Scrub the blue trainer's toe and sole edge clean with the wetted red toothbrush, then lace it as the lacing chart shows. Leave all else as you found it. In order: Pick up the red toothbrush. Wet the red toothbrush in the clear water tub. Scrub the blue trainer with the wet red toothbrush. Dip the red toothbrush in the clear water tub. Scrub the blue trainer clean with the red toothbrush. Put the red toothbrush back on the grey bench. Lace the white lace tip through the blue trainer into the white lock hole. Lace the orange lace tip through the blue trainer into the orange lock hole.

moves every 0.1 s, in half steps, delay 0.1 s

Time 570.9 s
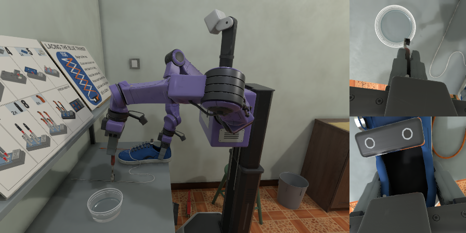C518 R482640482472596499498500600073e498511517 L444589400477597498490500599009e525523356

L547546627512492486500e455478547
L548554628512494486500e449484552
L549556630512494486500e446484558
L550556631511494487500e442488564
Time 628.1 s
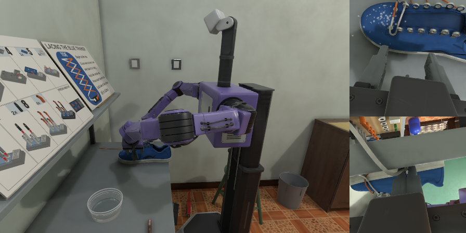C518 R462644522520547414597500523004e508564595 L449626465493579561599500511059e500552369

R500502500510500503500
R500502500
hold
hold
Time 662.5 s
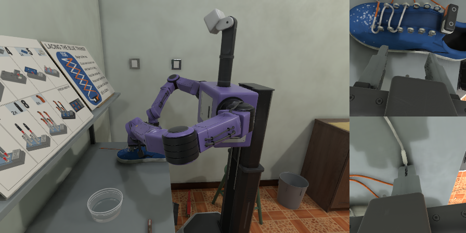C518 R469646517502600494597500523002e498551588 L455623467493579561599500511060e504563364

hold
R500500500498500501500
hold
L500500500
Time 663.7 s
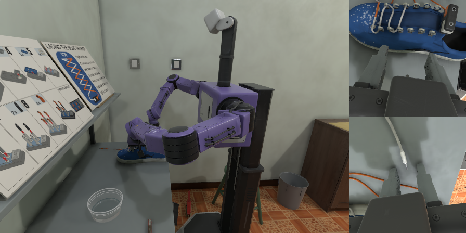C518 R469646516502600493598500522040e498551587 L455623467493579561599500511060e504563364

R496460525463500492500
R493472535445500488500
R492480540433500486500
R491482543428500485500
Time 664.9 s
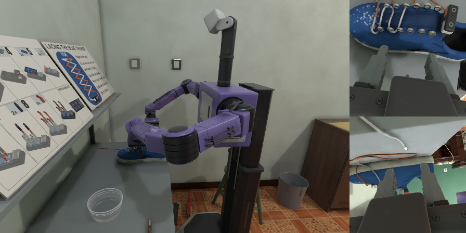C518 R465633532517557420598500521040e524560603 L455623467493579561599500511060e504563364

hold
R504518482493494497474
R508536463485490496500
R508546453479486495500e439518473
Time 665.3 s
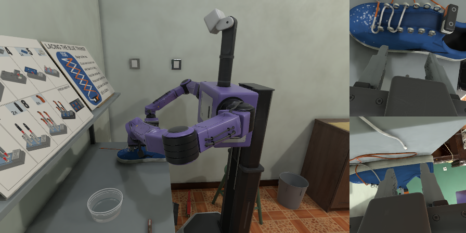C518 R465634531518556419598500522025e523560602 L455623467493579561599500511060e504563364

R506544457481488494500e440522472
R505534469488492497500
R504524482493496497500
R506518491
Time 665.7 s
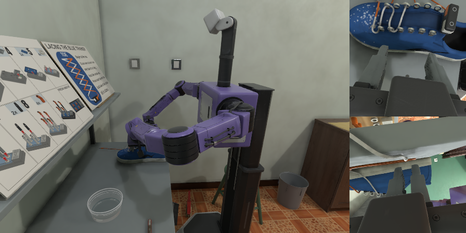C518 R466641524526547415596500529014e512563598 L455623467493579561599500511060e504563364

R504514495
R500510497
hold
R500502500
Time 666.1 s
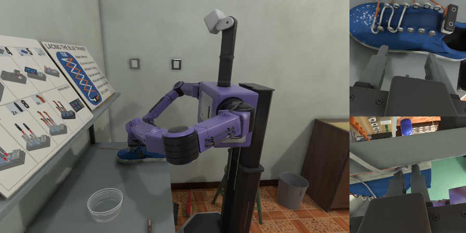C518 R467644523527546415595500530014e510564596 L455623467493579561599500511060e504563364

hold
R500500500500500500486
hold
hold
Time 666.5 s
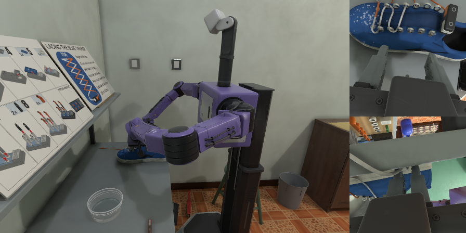C518 R467644523527546415595500530005e510564596 L455623467493579561599500511060e504563364

hold
R502500499504500502500
R500502497513500505500
R500502497516500506500
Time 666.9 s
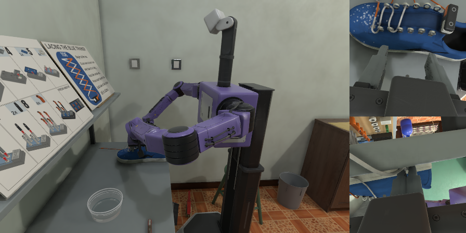C518 R467644523527546415595500530004e510564596 L455623467493579561599500511060e504563364

R500502497513500505500
hold
hold
R500502500
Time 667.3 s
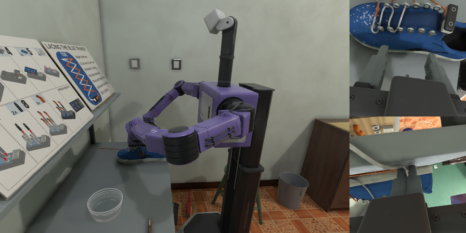C518 R467644522525553419595500530004e511563597 L455623467493579561599500511060e504563364

hold
R500498500
R499478498503500500500
R498454494
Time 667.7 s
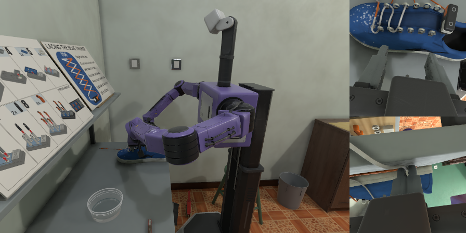C518 R467644522525553419595500530004e511563597 L455623467493579561599500511060e504563364

R485430479506502501500
R472418458506504501500
R458410442506506501500
R450408430506508501500
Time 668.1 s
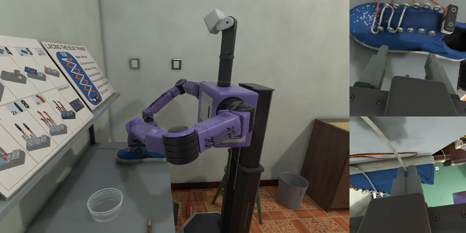C518 R465635519524556420596500529004e514559599 L455623467493579561599500511060e504563364

R449412426507508500500
R454420425507508500500e459468473
R462438424508506497500e456472470
R471458425510506493500e453476465
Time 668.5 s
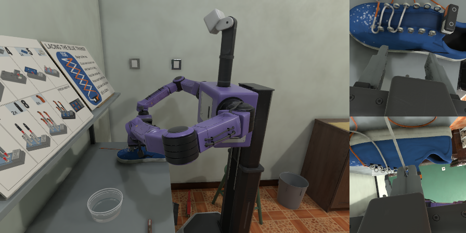C518 R457620507521559422597499525004e508554595 L455623467493579561599500511060e504563364

R481480425509506489500
R489496427509506486500
R495506425510504483500
R497508431510504483500
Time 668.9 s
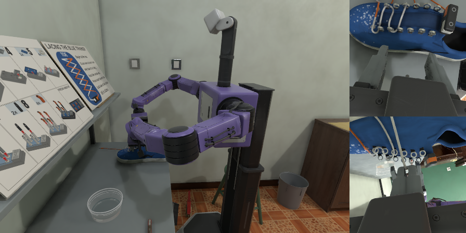C518 R453615495522562425597492521004e499550588 L455623467493579561599500511060e504563364

R498506450508504487500
hold
hold
hold
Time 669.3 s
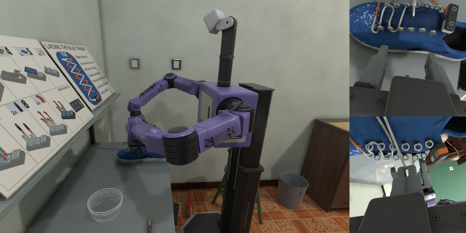C518 R452616485526564427597483519004e492548581 L455623467493579561599500511060e504563364

hold
hold
hold
hold
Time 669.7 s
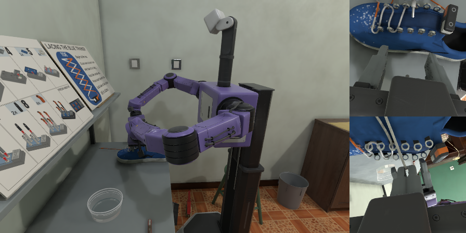C518 R452616485525564427597483519004e492548581 L455623467493579561599500511060e504563364

hold
L499500498
hold
hold
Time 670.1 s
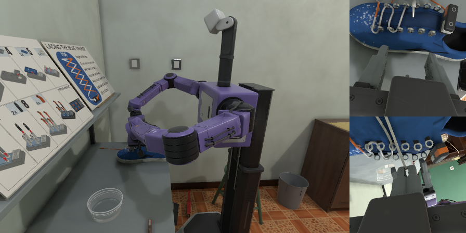C518 R452616485525564427597483519004e492548581 L455623467493579561599500511060e504563364

hold
hold
R500508497 L501500502500500500460
R501516494 L501500502500500500460
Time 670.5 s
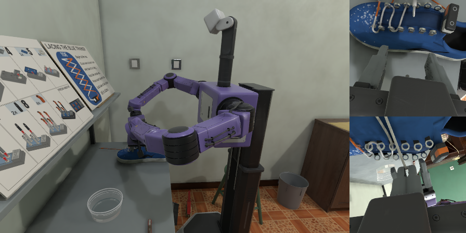C518 R452616485525564427597483519004e492548581 L455623467493579561599500511060e504563364

R503524493 L500500500500500500467
R503524490
R504520492
R503514493 L501500502497500500500
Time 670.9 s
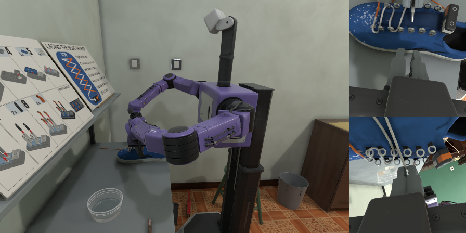C518 R452619484526564427597483519004e491549580 L455623467493579561599500511012e504563364

R503508493 L502504506486496498500
R503506490 L504506512473492497500
R503504488 L503510515465490496500e461458552
R502504486 L502510516462490495500e460456561
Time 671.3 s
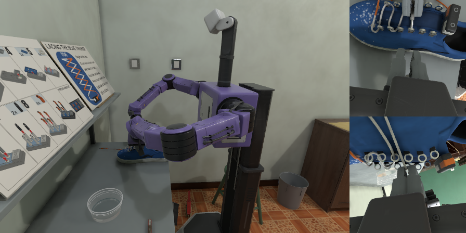C518 R453621483525564427597483519004e490549579 L455624468493583556599500513012e502561367

R504504485 L500510514465492496500e464462560
R504504485 L499508513472492495500e471470553
R504502485 L502506513482496498500
R503502488 L499506513
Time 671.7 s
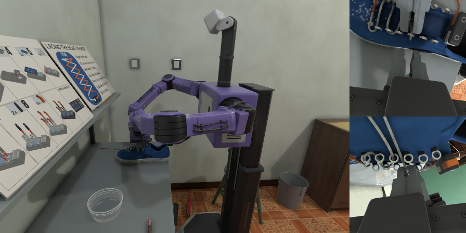C518 R453622480525564427597483519004e489550577 L456625470493592538598500518012e495554376

R503502490 L499508513496500501500
R503502493 L499506513
L500504510
R500500497 L499502506
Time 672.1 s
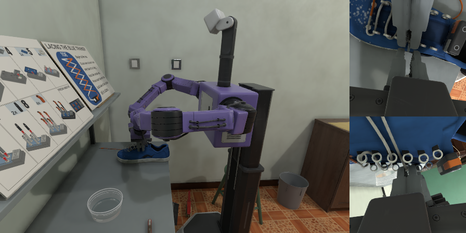C518 R454622478525564427597483519004e488549576 L455627473493594534598500519012e493553381

hold
hold
L500500500500500500488
hold
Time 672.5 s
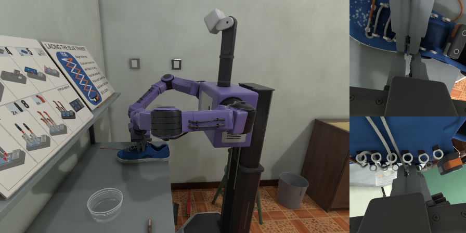C518 R454622478525564427597483519004e488549576 L455627473493594534598501519012e493553381

hold
hold
hold
hold
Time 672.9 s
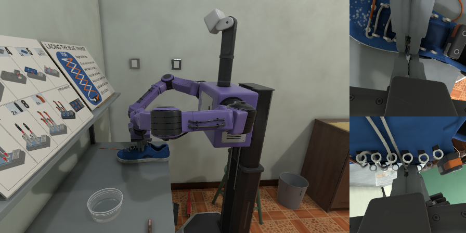C518 R454622478525564427597483519004e488549576 L455627473493594534598501519002e493553381

hold
hold
R500500500500500500510
R500500500500500500508
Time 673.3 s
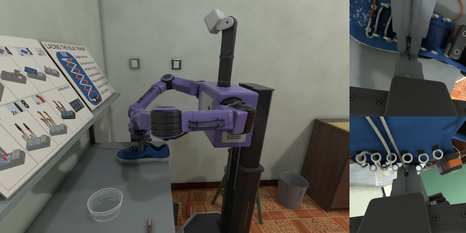C518 R454622478525564427597483518004e488549576 L455627473493594534598500520002e493553381

R500500500
hold
L501500494
L503502488
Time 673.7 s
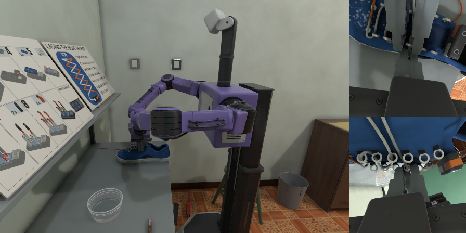C518 R454622478525564427597483518012e488549576 L455627473493594534598500519002e493553381

L505504479
L506506471
L508508463
L507510455
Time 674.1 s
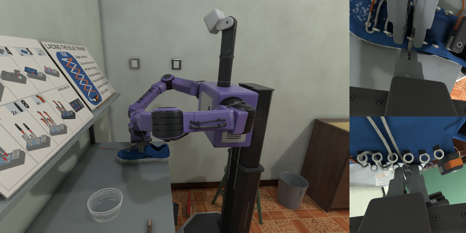C518 R454622478525564427597483518012e488549576 L456627471493594534598501519002e494553379

L510512449e522512459
Re502506503 L511514443
L511502440
L510478441496498501500
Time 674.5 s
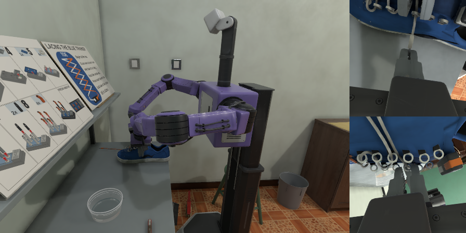C518 R454622478525564427597483518012e488550576 L457629462493594534598501519002e498554372

L501438450486498505500
L490400463477496509500
L484372474471496514500e507406517
L481358484468494518500e509400526
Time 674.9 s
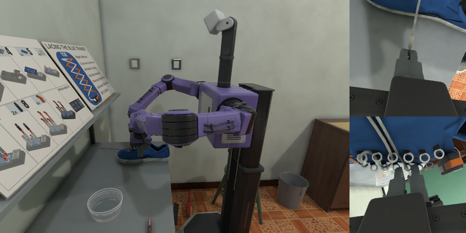C518 R454622478525564427597483518012e488550576 L458622453490595528598504520002e503549366

R498488504 L485352489471494521500e514402527
R495466506 L487350492478494524500e524408522
R493446510 L492348496483494527500e530414518
R492436513498500501500 L494348499485496528500e534420517
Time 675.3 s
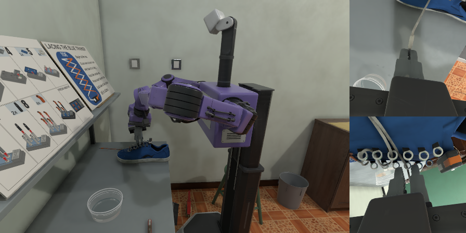C518 R453620479525564427597483519012e489549577 L455597451478597512596519522002e505533370

R492436520496504505500 L494348499488496528500e537424518
R494440526497510512500 L493348500488494528500e540428521
R497446534494518519500 L493348500488494528500e541432522
R502448540491524526500 L496348501488494528500e540436525
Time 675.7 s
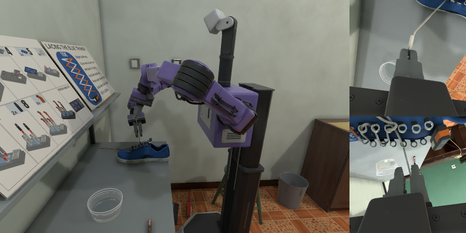C518 R452610482522563426598486516012e493545581 L454572450462593504591536522002e511520373

R504458536490522524540 L497346500488496528500e541440527
R504474522494514516540 L497346500489496530500e541444530
R503490508497506507540 L497348500489496530500e541446532
R497498500498502501540 L493350497489494530500e537450535
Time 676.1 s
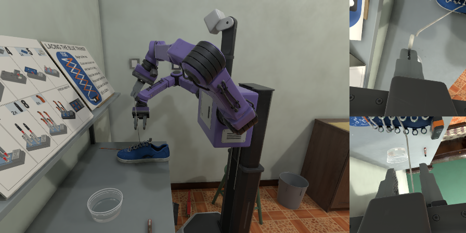C518 R452602488504562421600499505051e504544591 L453546451448585497583552522002e518509377

R499502498500500500532 L495360496490494524500e533458535
L498376497492496520500e528466532
L499398496493498515500e520476525
L500420493
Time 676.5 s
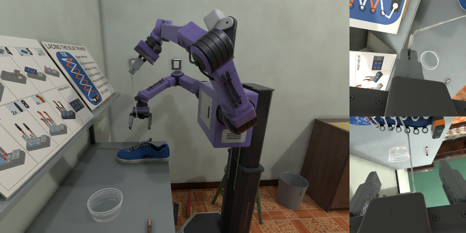C518 R452602488503561421600500504094e504544591 L452522450436576490574564521002e524502383

L499448491
L500472493
hold
L500498500
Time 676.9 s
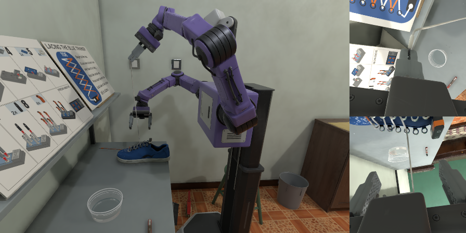C518 R452602488503562421600500504094e504544591 L452511449433574489571568520002e526499386

hold
hold
hold
hold
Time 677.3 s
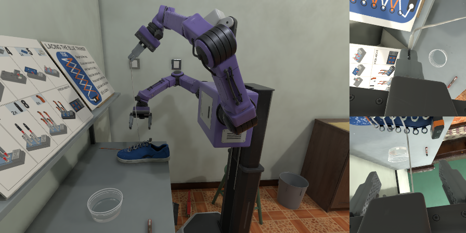C518 R452602488503562421600500504094e504544591 L452510449433573489571568520002e526499386

hold
hold
hold
hold
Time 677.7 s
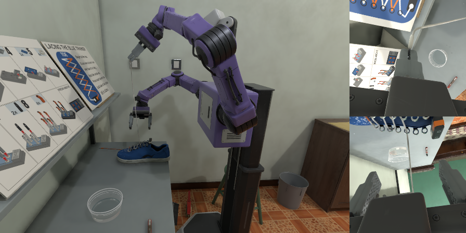C518 R452602488503562421600500504094e504544591 L452510449433574489571568520002e526499386

R500504507504480516466 L489556495506496491500
R502508516510460535500 L478612494510494480500e467532475
R502512523514446547500 L469656491515492472500e454546467
R500514524516442550500 L465668488516492471500e448554468
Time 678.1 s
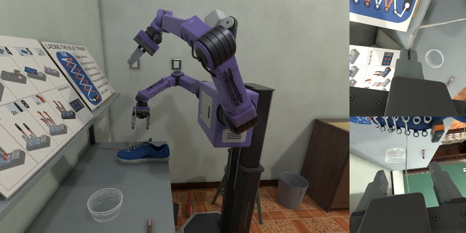C518 R453603489505564423599508513060e504544591 L451518449436576489573564522002e524501384

R500516524516440550500 L466668487516492471500e450556472
R501514526515438551500 L472666488516490471500e451558473
R501514526515438551500 L478658479519484474500e459558470
R500514527516438553500 L481650467521476478500e469558463
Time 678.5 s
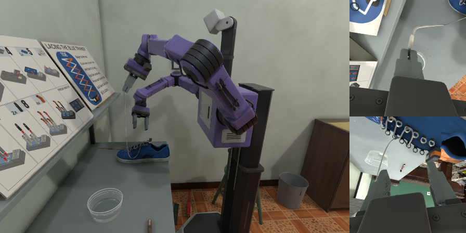C518 R453605493511572432582533548060e503545590 L445546447451587494582548532002e516510379

R499514526516440553500 L488638449524464485500e486556453
R499514523515440551500 L494626433526454489500e502550444
R501514522512440551500 L504614416528442495500e519546434
R502514520512440551500 L508604405529432496500e530544432
